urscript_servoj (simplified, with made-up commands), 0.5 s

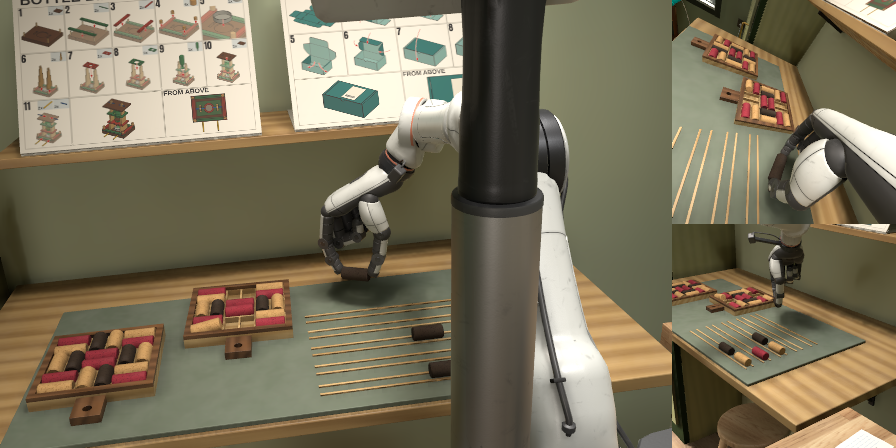R joints 9 26 77 13 75 -93, 710 26 94, -5 -1 -100, 61 79 -4, 27, tips 21 34 176, 22 101 178, 9 63 89, -14 59 80, -31 59 73. Torso joints 425. Base. Camera -401 340 629, 90 -23 -36, -27 -96 -6
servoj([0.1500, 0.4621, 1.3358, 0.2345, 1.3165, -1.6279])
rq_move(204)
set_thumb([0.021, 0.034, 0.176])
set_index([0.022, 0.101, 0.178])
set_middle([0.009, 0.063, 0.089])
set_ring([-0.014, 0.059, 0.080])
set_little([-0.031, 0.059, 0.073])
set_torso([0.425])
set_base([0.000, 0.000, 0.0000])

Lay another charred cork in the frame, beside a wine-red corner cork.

servoj([-0.0369, 0.4363, 1.3676, 0.1192, 0.9832, -0.9262])
rq_move(232)
set_thumb([0.022, 0.051, 0.173])
set_index([0.024, 0.084, 0.175])
set_middle([0.009, 0.064, 0.089])
set_ring([-0.015, 0.061, 0.079])
set_little([-0.030, 0.059, 0.072])
set_base([0.000, 0.000, 0.0002])
